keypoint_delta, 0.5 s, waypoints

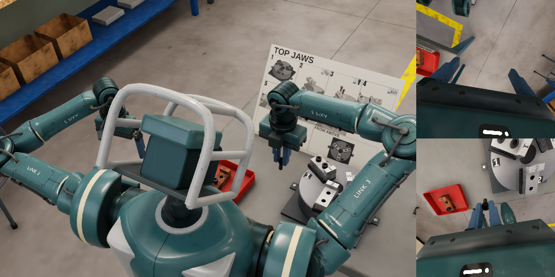R 114 871 828, -1 100 1, 82 1 -58, 15. L -328 901 935, 0 100 -1, -92 0 39, 110. Base. Camera 1054, -6 68 73, 100 9 0

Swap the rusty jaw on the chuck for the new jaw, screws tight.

R615506440514500490490499507 L500500500500500500500500500 B500500500
